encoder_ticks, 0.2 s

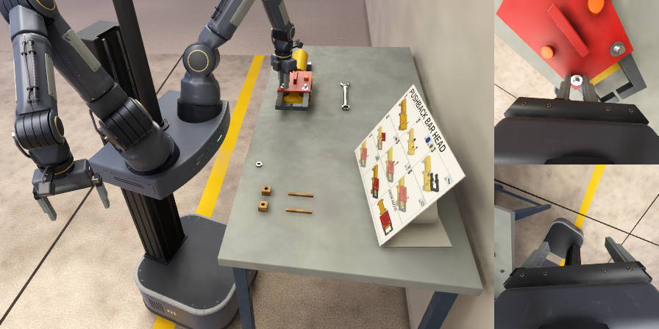R joints 26 -27 -35 126 -29 61 0, 98 -450 1075, 0 0 -100, -76 -65 0, 110. L joints 19 30 -52 113 29 32 -26, 234 516 908, 0 0 -100, 87 -50 0, 21. Torso joints 591. Base. Camera 750 -823 1712, -36 67 -65, 90 42 -7
2343,1740,1645,3482,1721,2744,2044,110,2266,2391,1457,3334,2375,2408,1754,21,591,0,0,2048

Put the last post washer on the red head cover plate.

2343,1740,1645,3482,1720,2744,2044,110,2276,2395,1467,3334,2382,2400,1748,0,591,0,0,2048
